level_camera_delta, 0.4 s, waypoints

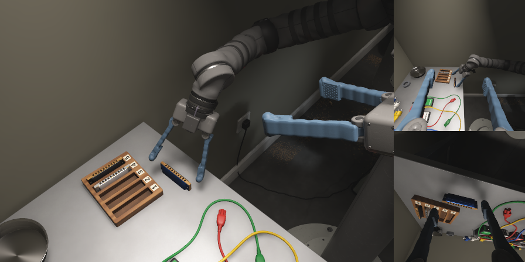R -56 754 545, -35 85 -39, 91 21 -36, 112. L 149 390 388, -65 44 62, 73 13 67, 124. Camera 805, -1 75 66, 100 1 0

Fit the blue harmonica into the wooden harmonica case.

R497492498530472500468 L500500500500500500500
